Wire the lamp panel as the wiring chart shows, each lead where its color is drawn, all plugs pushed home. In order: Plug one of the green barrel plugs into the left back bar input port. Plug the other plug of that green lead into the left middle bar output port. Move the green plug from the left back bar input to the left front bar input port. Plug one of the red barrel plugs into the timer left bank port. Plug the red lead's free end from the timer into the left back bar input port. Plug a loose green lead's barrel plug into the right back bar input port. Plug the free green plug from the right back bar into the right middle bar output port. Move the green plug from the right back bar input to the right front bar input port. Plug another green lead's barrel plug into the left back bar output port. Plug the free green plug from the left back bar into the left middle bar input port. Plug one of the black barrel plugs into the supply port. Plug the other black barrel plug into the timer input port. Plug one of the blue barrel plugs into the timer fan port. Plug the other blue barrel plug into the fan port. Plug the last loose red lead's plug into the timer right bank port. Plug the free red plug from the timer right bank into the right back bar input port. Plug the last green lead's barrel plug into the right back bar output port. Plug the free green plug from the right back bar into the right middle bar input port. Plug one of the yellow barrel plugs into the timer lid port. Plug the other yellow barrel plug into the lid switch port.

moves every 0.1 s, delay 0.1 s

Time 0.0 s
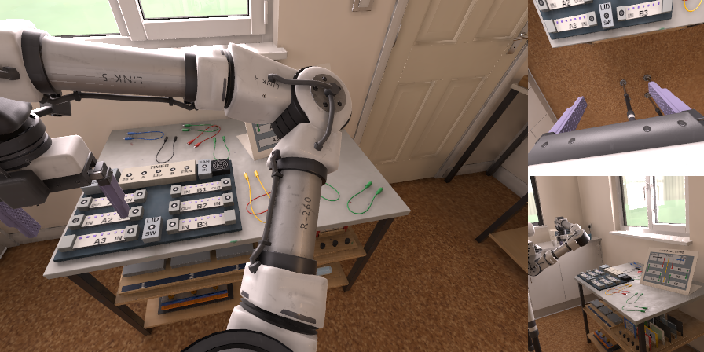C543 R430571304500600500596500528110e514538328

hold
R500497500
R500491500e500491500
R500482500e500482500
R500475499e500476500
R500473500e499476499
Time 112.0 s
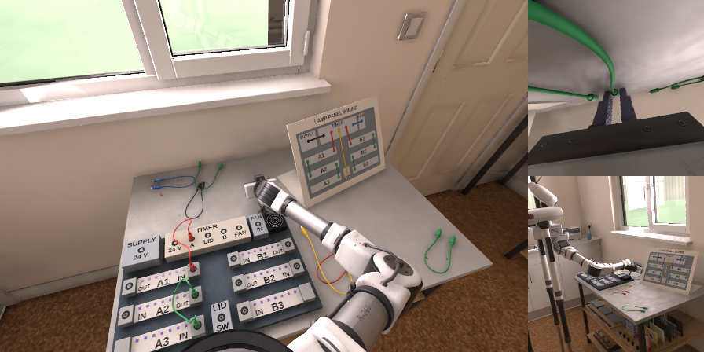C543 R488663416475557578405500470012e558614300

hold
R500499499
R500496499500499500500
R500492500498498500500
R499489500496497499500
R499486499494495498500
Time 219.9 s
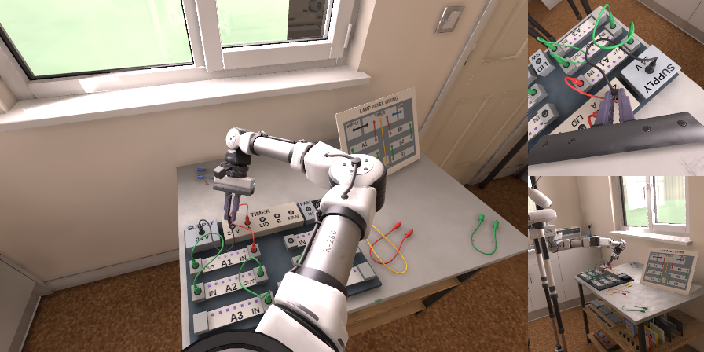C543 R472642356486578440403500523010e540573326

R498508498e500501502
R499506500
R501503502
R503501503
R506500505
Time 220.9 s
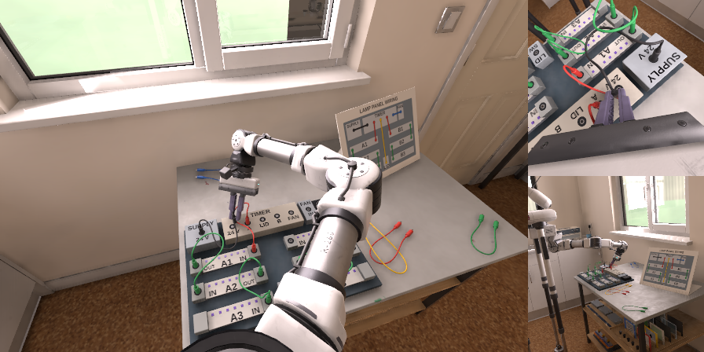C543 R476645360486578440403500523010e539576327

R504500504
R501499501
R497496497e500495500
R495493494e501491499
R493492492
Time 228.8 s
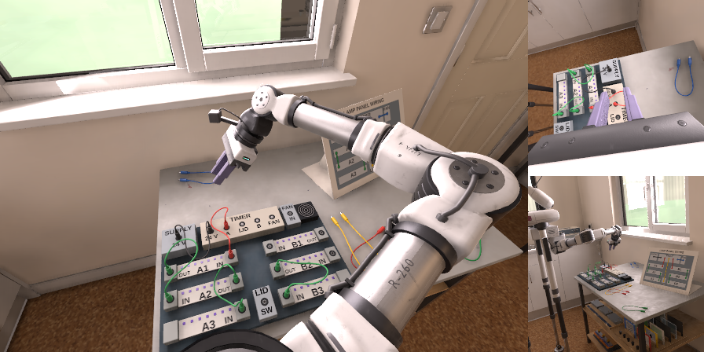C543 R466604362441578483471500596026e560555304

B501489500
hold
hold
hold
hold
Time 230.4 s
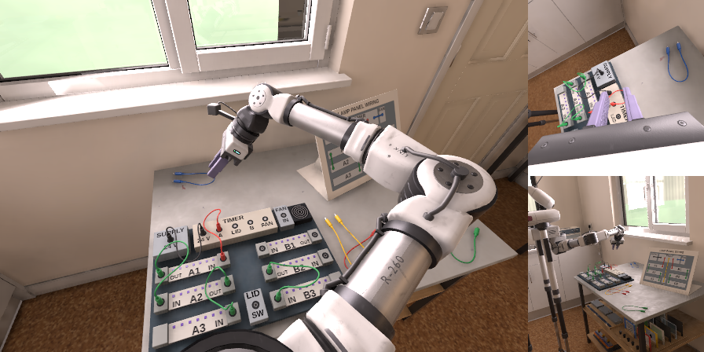C543 R463603368437577487494512599026e560559308

R488501519487521501500e493515511
R486501520486522502500e492515511
R486501522485524502500e491518512
R485503523483525503500e490519512
R485503524481526503500e489519512
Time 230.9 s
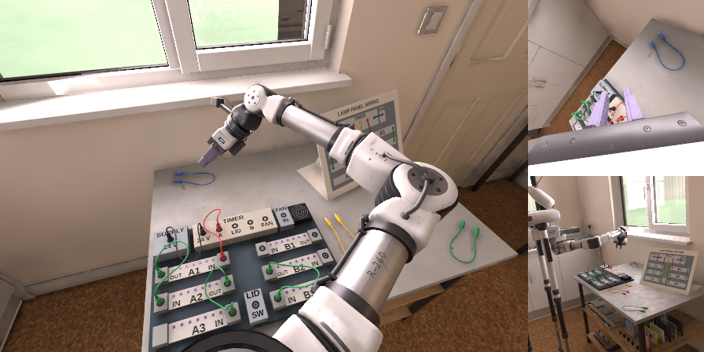C543 R456604379432573494530536588026e556568313

R484505524479527504500e488521512
R483506524477528505500e487522513
R483508524476528505500
R483510524475528505500
R483511523474529505500
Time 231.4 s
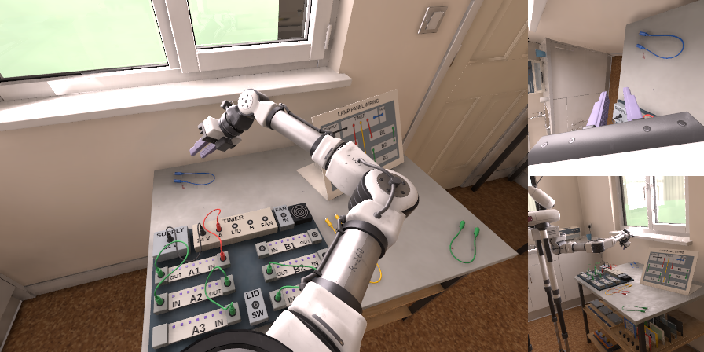C543 R447607391425566501560567545026e549577320

R483513522473529506500
R483515522472528506500
R484518521472527506500
R484519519471527507500e477561507
R484520517471527507500e477567504
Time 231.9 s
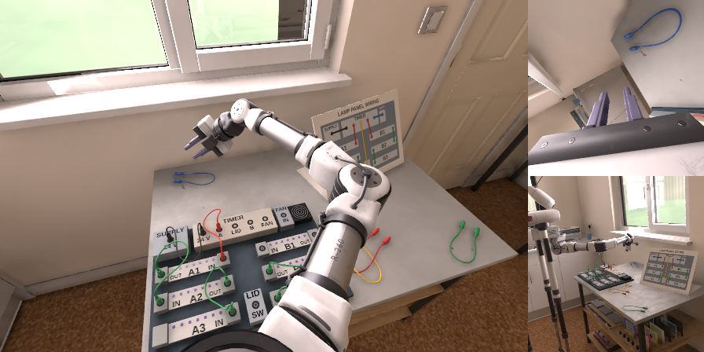C543 R439615402421561507558578477026e541579325

R486526517470527506500e477550503
R486523515471525506500e481524504
R486523512473523506500e483520503
R487524511474522505500e483519502
R487525509475521505500e484518501
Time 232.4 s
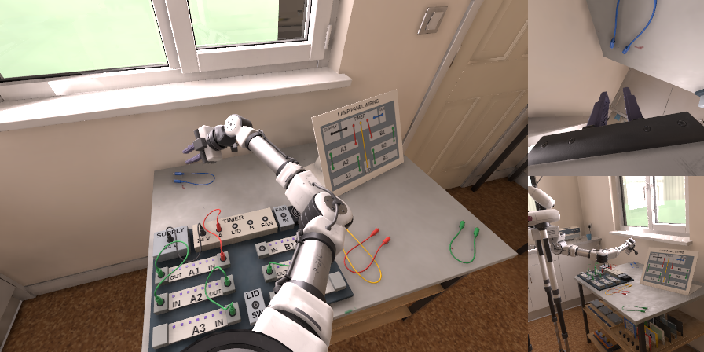C543 R431626409419557512528556422026e530601328

R488524507477519505500e486516500
R489522506479517504500e487514500
R491521505480516504500e488513500
R492520504482514503500e489512499
R493517502485512503500e491510499
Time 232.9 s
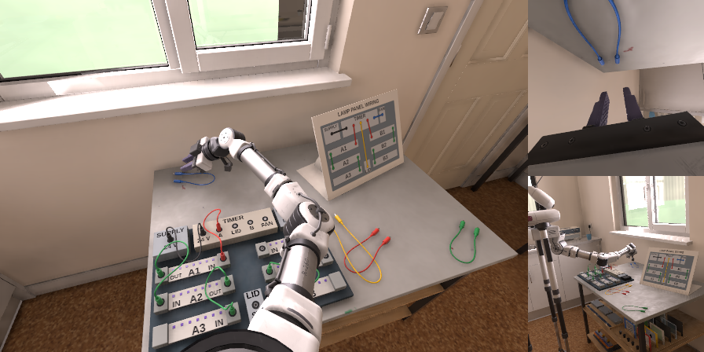C543 R425638413419557515496521402026e523609328

R494515501487510502500e492509499
R495512501490508502500
R496510501492506501500
R497507501495504501500
hold
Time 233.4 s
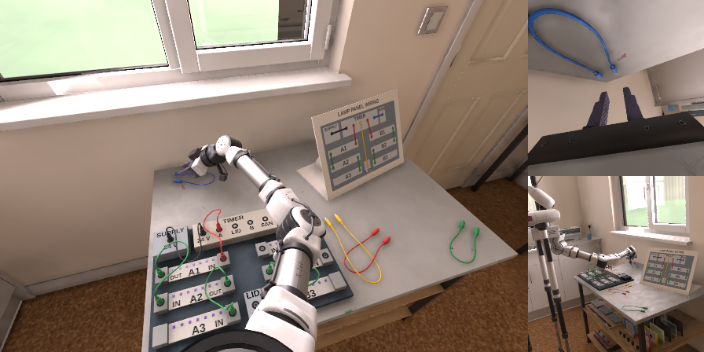C543 R422645413420557516481501402026e519613328

R500501500499501500500
hold
hold
R496502500501497500500
R491505501501495500500
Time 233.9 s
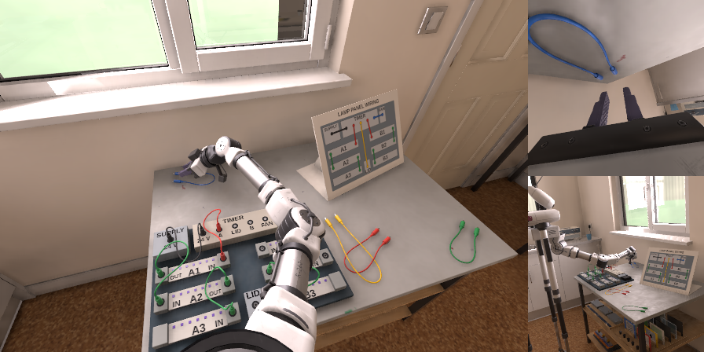C543 R422646413420558516480500402026e519613328

R488511501500493500500
R489515501500494501500
R493515501500496501500
R496513501500498500500
R499507501
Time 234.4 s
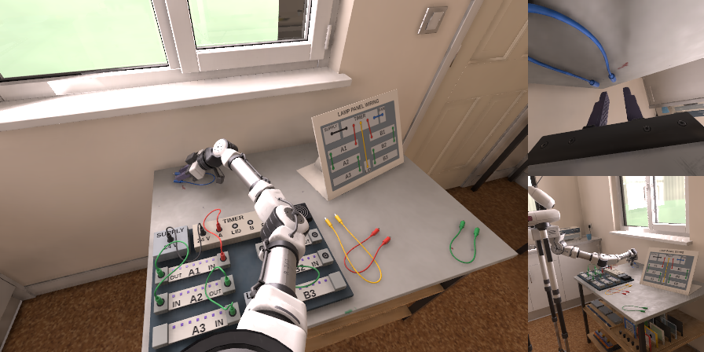C543 R418652414418557508490500401026e510614329

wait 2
R500500500
hold
R498502500
R497503500
R496504501
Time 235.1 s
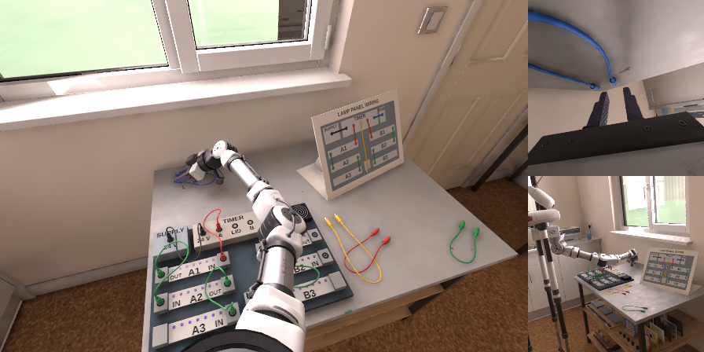C543 R417653414418557508490500400026e508614330

R497504501
R497504501
R497504501
R496504501499501499500
R496504500
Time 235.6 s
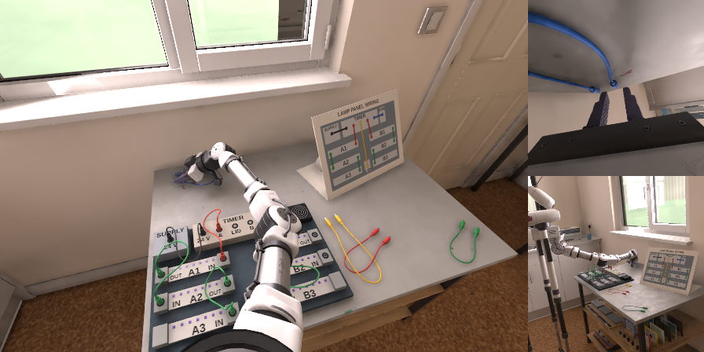C543 R415655414418557508490500401026e506614330

R496504500
R497505500
R498505501
R499505501
R498505500
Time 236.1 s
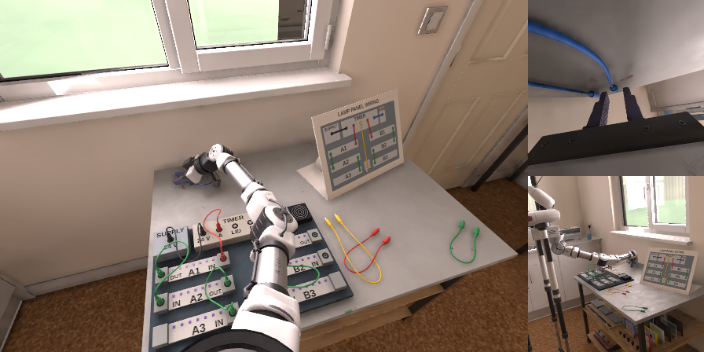C543 R414657415419558508489499401026e504615330

R498505500
R499505500
R500505500
hold
R500500500
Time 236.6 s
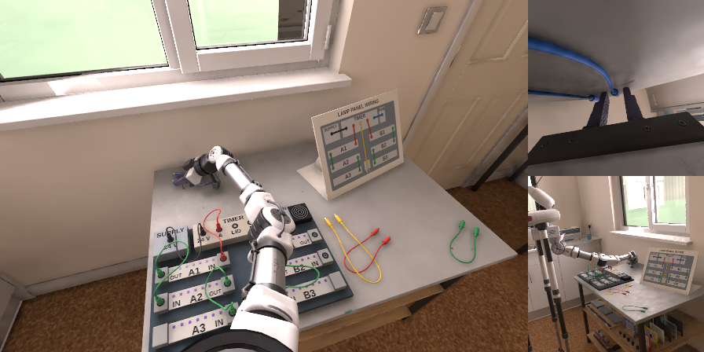C543 R413659415419557509489500401026e503615330

hold
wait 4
R500500500500500500474
hold
hold
hold
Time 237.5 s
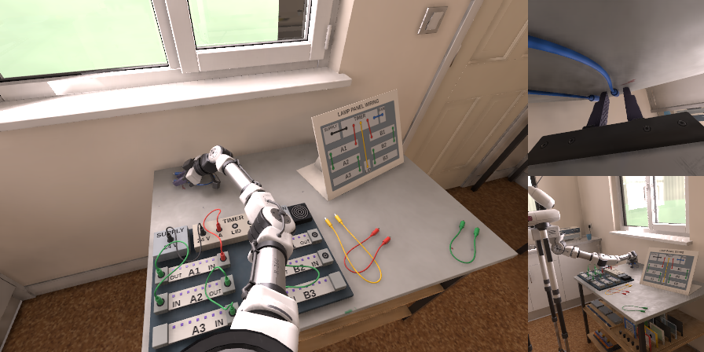C543 R413659415419558508489499401022e503615330

hold
hold
R500499500
R500496499
R501492499501499498500
R503489499500497496500
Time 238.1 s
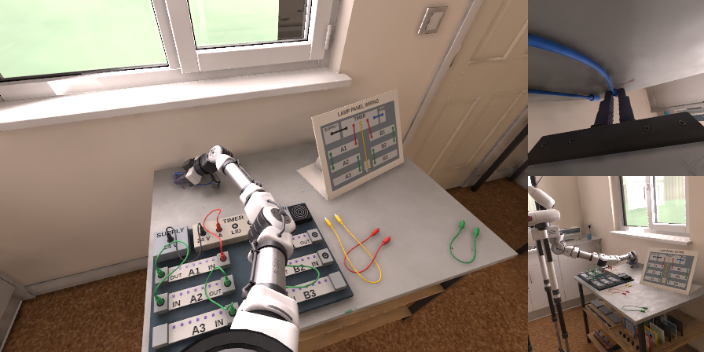C543 R413659415419558508489499401010e503615330

R505486499499496493500
R506483499499495491500
R508479498500493488500
R511475498500491486500
R514472497500490483500
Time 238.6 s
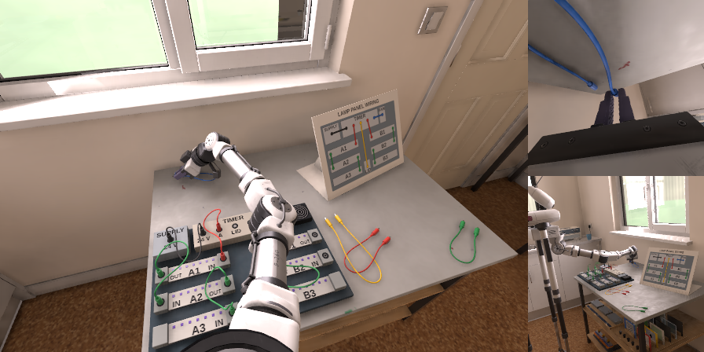C543 R416651414427568502497500400010e503607333

R516469497501488480500
R518466497502487478500
R520465497503486475500
R521465498505485474500e474453506
R522464499506484474500
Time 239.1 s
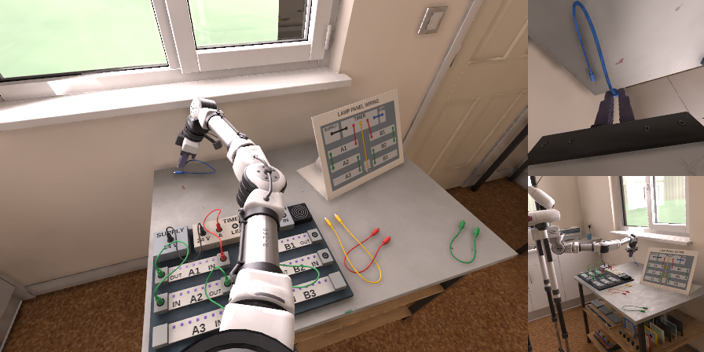C543 R424635413455589492518500402010e495587338

R522463500507484474500
R522463500509485475500
R522463501511485475500
R523462501512485476500
R522463502512485477500
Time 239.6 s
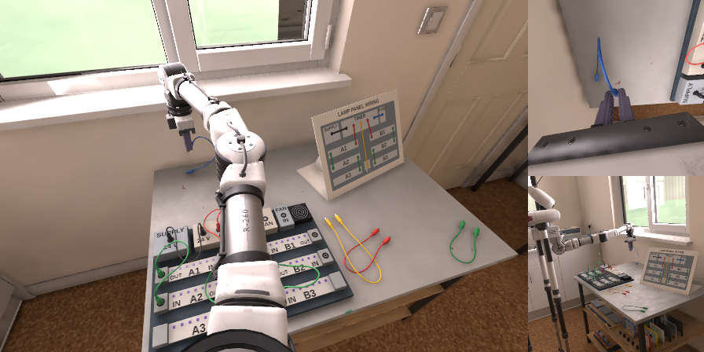C543 R436616413500600501544501410010e487568338

R525465505512486479500e512472495
R529468507512487482500e520473495
R533471510512489485500e526477495
R536475511510491488500e527482495
R541479513508492490500e530485494
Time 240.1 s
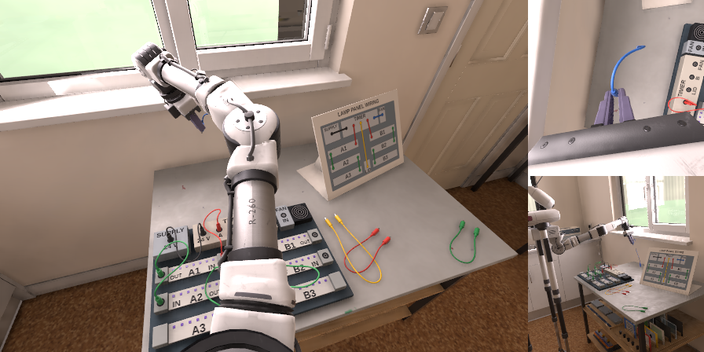C543 R449598415531591526564500424010e495555336

R544485515507494492500e532489493
R545492516506495494500e531493494
R543502515504497496500e528500495
R543512515502498498500e526505496
R540519514e523508497
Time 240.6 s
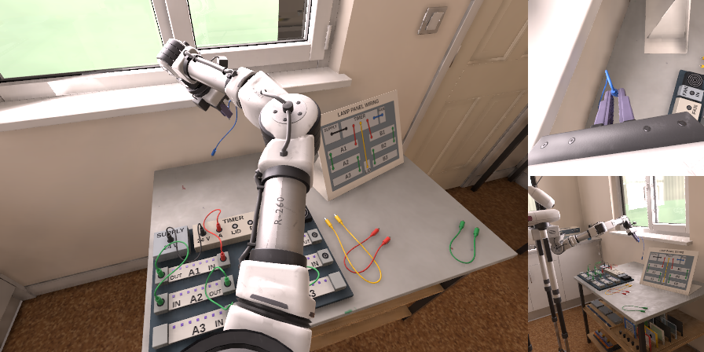C543 R471592423539583540572500431010e510550333

R535521513501500500500
R528522510
R523523508
R517523503
R511525495
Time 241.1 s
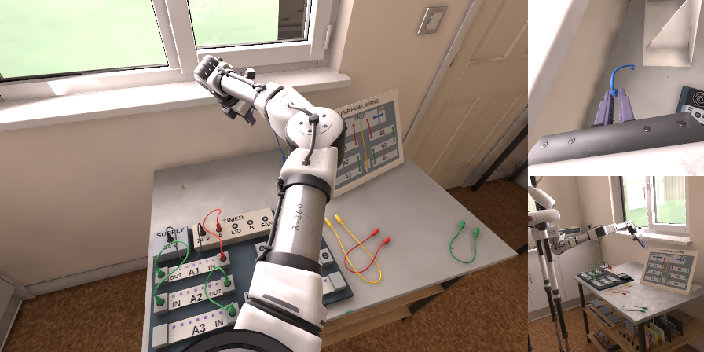C543 R488603429539582541572500431010e520555332

R507527485e518506495
R505527475
R505524466
R505522458e530500486
R505521453e530498484
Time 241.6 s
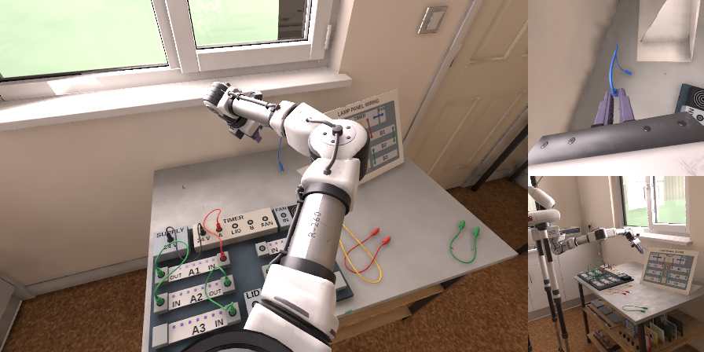C543 R492616420540582542573500431010e531559329

R505521450e528499484
R505521450e526501484
R505521450e524502484
R505521450e521502485
R505520450e519504486
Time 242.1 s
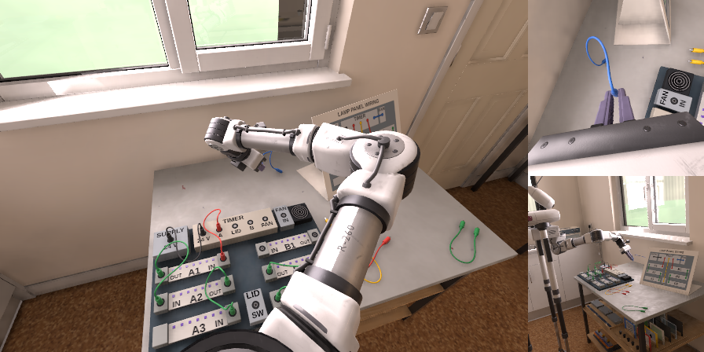C543 R495627395539582542573500431010e545559321

R505520452e517504487
R505519455e515504488
R504517460e512504490
R503513467e509504492
R502510475
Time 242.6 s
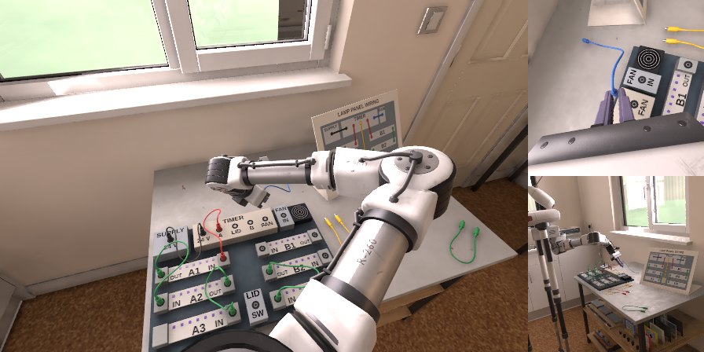C543 R498636374540582542573500431010e554561314

R502507484
R501504491
R500502496
hold
R500500500
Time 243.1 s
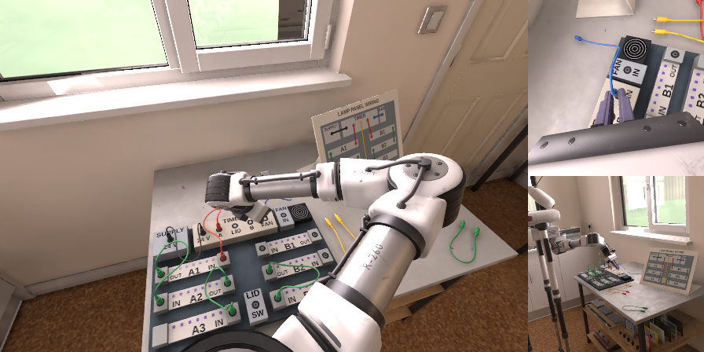C543 R498640364540582542572500431010e556562312

hold
R500500500
R500503500
R500506499
R500508499
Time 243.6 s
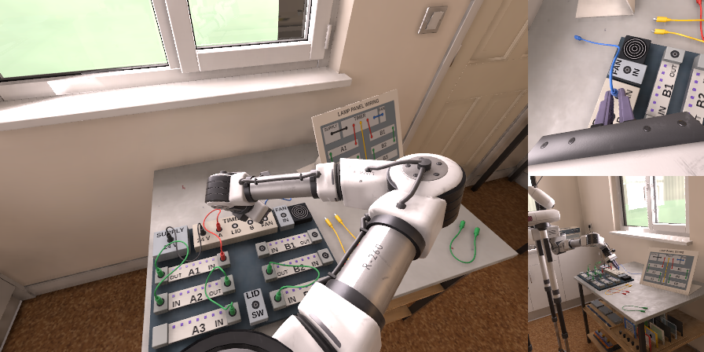C543 R499640364540582541572500431010e556562312

R500507499
R500506500
R500506500
R500507500
R500507500
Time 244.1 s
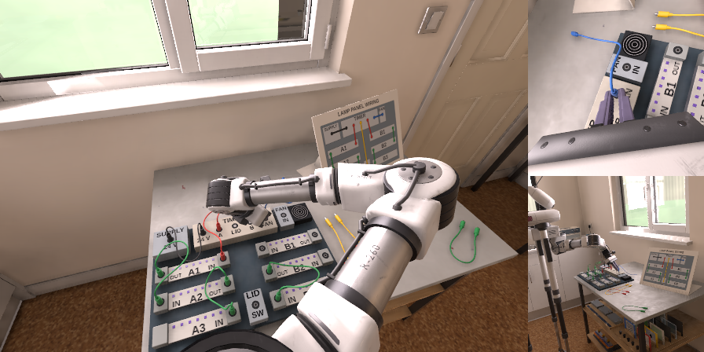C543 R499644363540582541572500431010e556565313

R500508500e499501502
R500509500
R500510500
R500512500
hold
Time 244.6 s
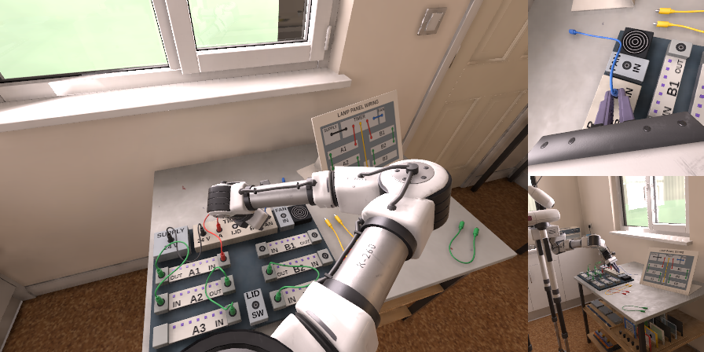C543 R499647364540581542572500431010e555566314

hold
R500507499
R500506499
R500503499
R500501499
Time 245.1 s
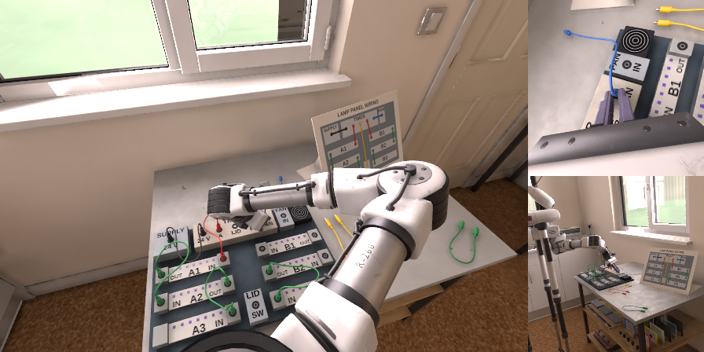C543 R499648364540581543572500431010e555567314

R500500499
R500499499
hold
hold
hold
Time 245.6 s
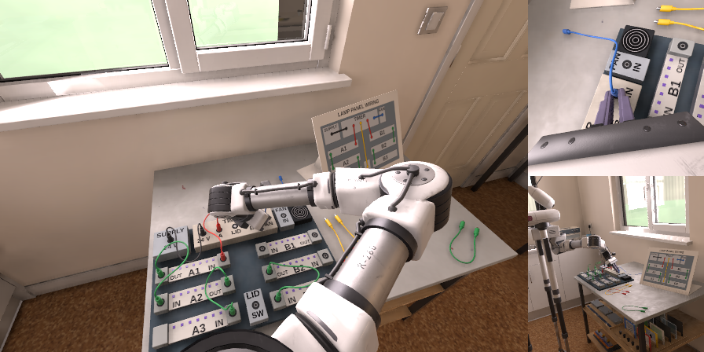C543 R499648364540582542572500431010e556567313

hold
hold
hold
hold
hold
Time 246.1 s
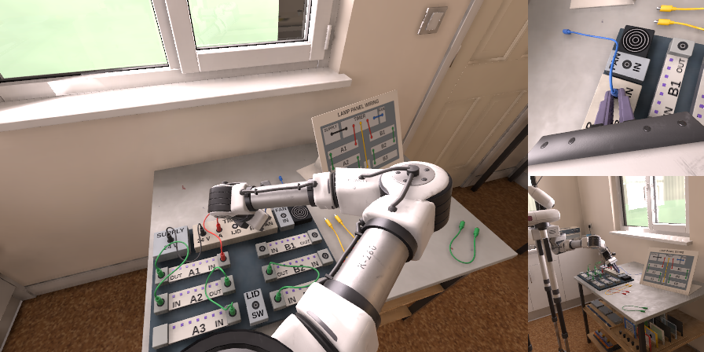C543 R499648364540582542572500431010e556567313

hold
hold
hold
hold
hold
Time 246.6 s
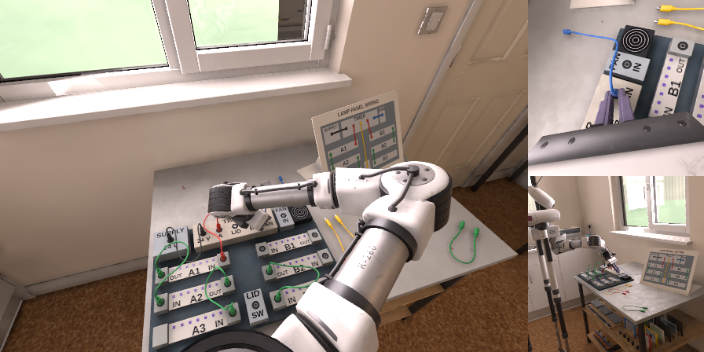C543 R499648364540582542572500431010e556567313

R500499499500500500516
hold
hold
hold
hold
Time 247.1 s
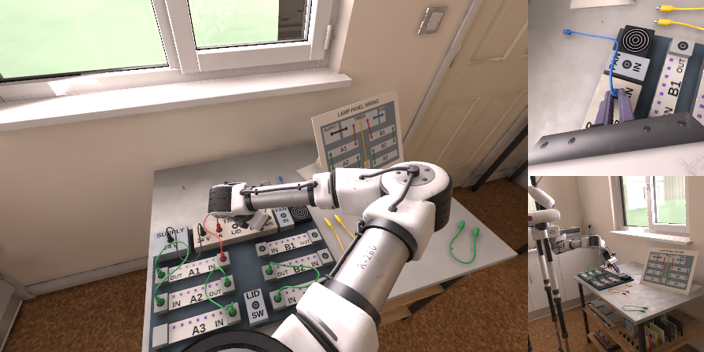C543 R499648364540582542573500431010e556567313

hold
hold
R499498499
R498495498
R495491496
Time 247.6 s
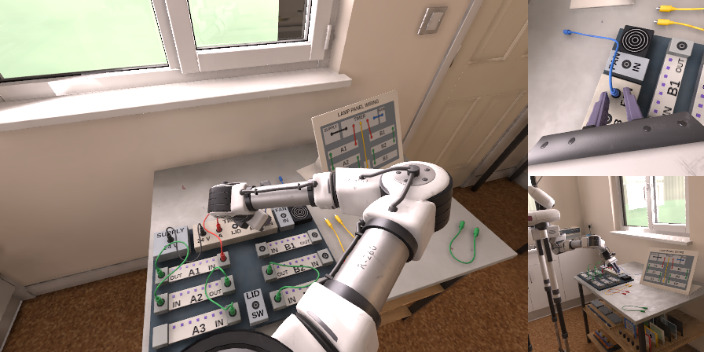C543 R499647363540582542572500431026e556567313

R494487494
R492480493e497487500
R493473492e498482498
R494470493e498482497
R496472495
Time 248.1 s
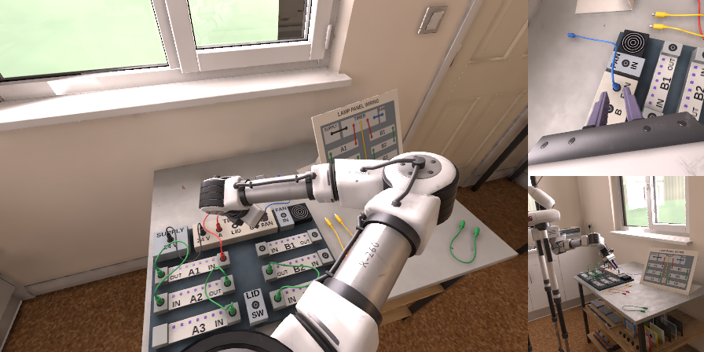C543 R495638360540582542573500431026e555561313

R497476497
R499480499
R500486500
hold
hold
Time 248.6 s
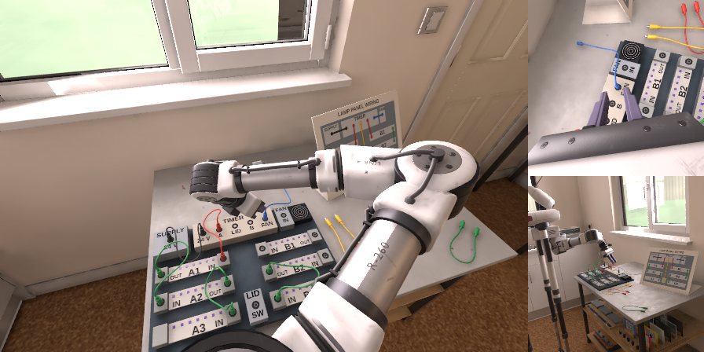C543 R494627359539582542573500431026e556556311

hold
hold
B500498500
B500492500
B500483500
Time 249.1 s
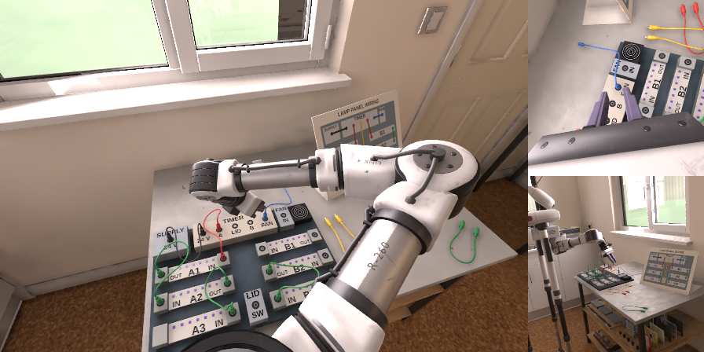C543 R494627359540582542572500431026e556556311

B500474500
B500468500
B500465500
B499467500
B499473500
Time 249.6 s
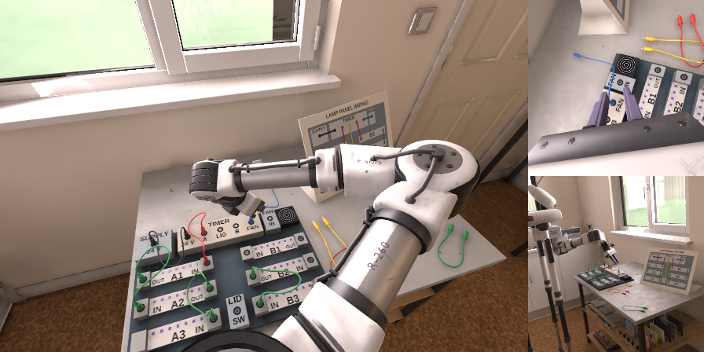C543 R494627359540582542572500431026e556556311

B500482500
hold
hold
hold
hold
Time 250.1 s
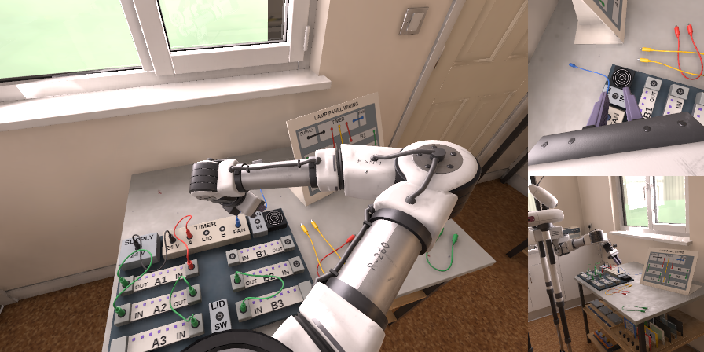C543 R494627359539582542572500431026e556556311

hold
hold
hold
hold
hold
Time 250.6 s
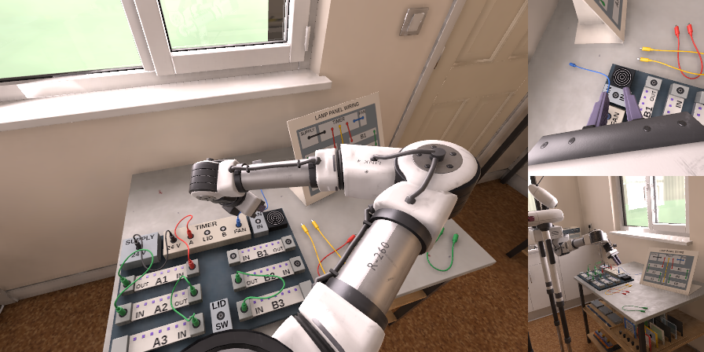C543 R494627359540582542572500431026e556556311

hold
R500500501499496501500
R499501503498492501500
R499502504497487502500
R498502505495483503500
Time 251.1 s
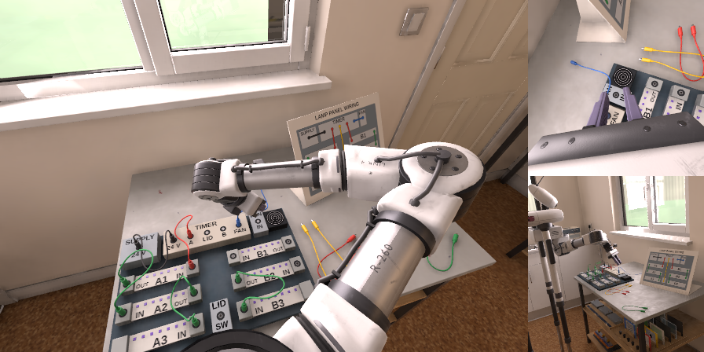C543 R494627359537583543576500435026e557556310

R498502507494478504500e519501479
R497502508493474504500e519503478
R497503508492472504500e517504479
R498503508491472503500e515506482
R498502507491472502500e511505486
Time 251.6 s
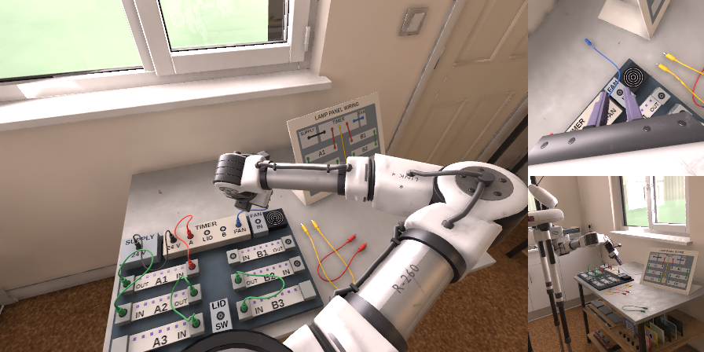C543 R493628363514589543595499470026e565557300

R498502506491471501500e507505491
R499502506491471500500e503504496
R500503506491472499500
R499503506491472498500
R499503506491471497500
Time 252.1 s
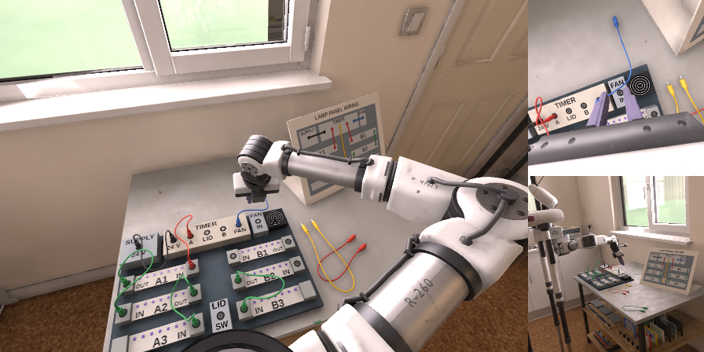C543 R492629366495595529598500519026e568560297

R500502506492471496500
R502502506492472496500
R502502506493472495500e490500514
R502502506493472494500
R502502506494472493500
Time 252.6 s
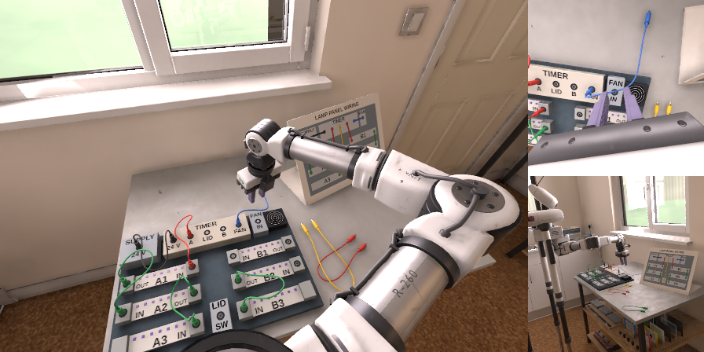C543 R492631369491599511576500565026e565563302

R503502506495472493500
R503502507496471492500e486497515
R503502507496471491500e485495515
R503502508497472491500e485494514
R504502509498472491500
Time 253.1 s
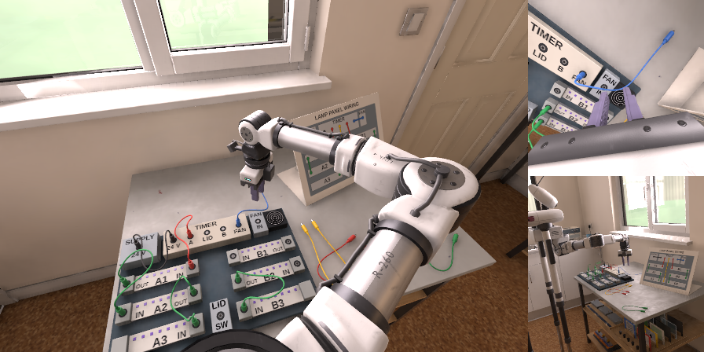C543 R494631372502600499535500594026e558562311

R504501509499472491500
R503501509500472491500
R504501509501472491500e490492507
R504501510502472491500
R503501511503472491500
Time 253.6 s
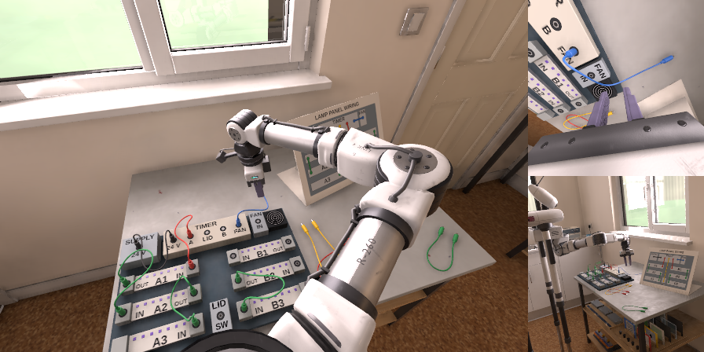C543 R496632377518598502486500599026e552560316

R502502511503472491500
R502501511504472492500e499493499
R502500511505472493500e501492497
R502500512506472493500e505494494
R501501512507472493500e506495493
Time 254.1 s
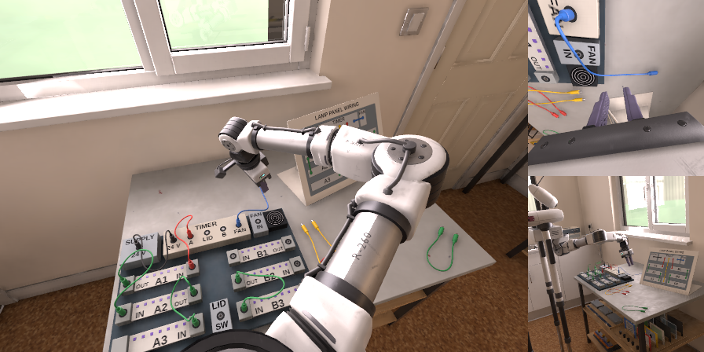C543 R497633383527594520440500580026e550557316

R500501512507472494500e509496491
R500500512508472495500e511497489
R500501512508472496500e513498487
R499501511508472497500
R498500511509472498500
